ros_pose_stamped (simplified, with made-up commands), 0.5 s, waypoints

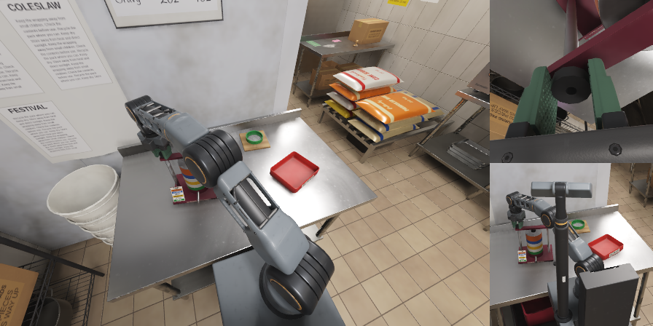R 581 289 252, 0 0 -100, -57 -82 0, 31. Base. Head -18 48. Camera 15 143 747, 63 -21 -75, -31 -95 0
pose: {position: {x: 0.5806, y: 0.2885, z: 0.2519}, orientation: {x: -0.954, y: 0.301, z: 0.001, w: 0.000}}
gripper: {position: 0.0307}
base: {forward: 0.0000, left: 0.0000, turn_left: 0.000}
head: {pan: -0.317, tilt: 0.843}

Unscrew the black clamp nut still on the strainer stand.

pose: {position: {x: 0.5815, y: 0.2882, z: 0.2539}, orientation: {x: -0.970, y: -0.245, z: 0.000, w: 0.004}}
gripper: {position: 0.0000}
